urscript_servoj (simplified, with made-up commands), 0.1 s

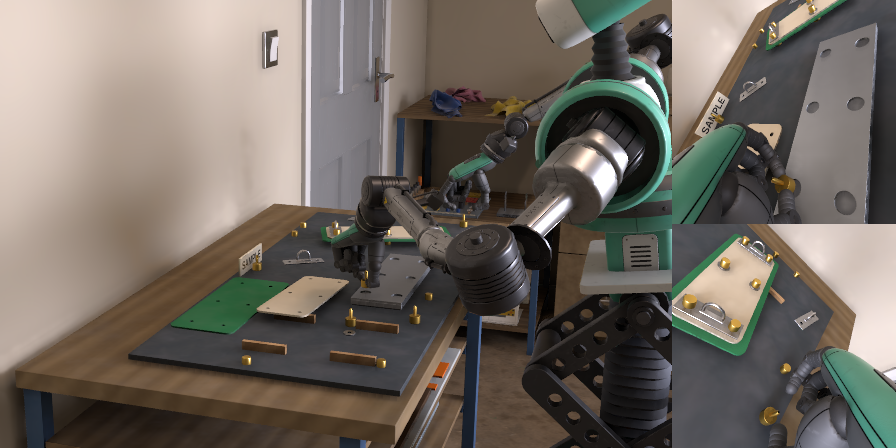R joints 46 119 -69 126 94 -18 1, 360 -439 45, 0 0 -100, 99 17 0, 20, tips 17 23 106, 17 71 108, 6 44 74, -10 40 66, -21 39 59. L joints 47 57 -51 124 60 -61 7, 436 107 34, 0 0 -100, -64 77 0, 6, tips 18 -32 106, 18 -60 108, 6 -45 63, -10 -42 56, -22 -42 51. Torso joints 228. Base. Camera -3 1742 600, 28 -92 -26, -96 -29 1
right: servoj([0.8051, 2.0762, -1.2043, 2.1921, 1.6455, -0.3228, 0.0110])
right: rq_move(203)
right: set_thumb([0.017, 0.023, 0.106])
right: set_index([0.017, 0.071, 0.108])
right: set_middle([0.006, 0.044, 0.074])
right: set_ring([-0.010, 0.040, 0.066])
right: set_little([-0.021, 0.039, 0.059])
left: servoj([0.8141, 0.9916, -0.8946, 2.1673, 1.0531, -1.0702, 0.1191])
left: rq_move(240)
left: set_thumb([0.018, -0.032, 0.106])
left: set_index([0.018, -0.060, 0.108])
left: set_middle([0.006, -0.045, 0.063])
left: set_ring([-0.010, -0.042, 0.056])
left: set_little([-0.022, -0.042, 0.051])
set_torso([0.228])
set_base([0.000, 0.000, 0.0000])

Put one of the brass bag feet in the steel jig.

right: rq_move(202)
left: servoj([0.8064, 0.9946, -0.8960, 2.1639, 1.0494, -1.0601, 0.1168])
left: rq_move(255)
left: set_thumb([0.018, -0.038, 0.104])
left: set_index([0.019, -0.053, 0.104])
left: set_ring([-0.011, -0.042, 0.056])
left: set_little([-0.021, -0.041, 0.051])
set_base([0.000, 0.000, 0.0001])
